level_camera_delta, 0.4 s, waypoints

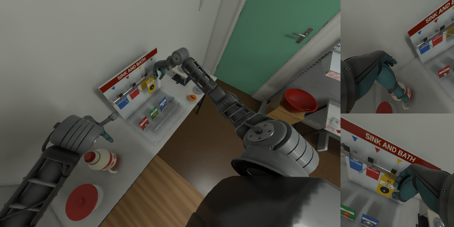R -79 553 580, -21 97 -8, -78 -12 62, 15, tips 15 32 124, 23 62 125, 6 62 125, -10 40 65. L -285 450 159, 0 100 0, 79 0 -61, 96, tips 15 12 123, 21 -106 124, 4 -106 125, -13 -107 122. Camera 872, 0 88 48, 100 0 0

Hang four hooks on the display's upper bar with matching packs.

R533575468499500501501t500500500i500500500m500500500r500500500 L501500500
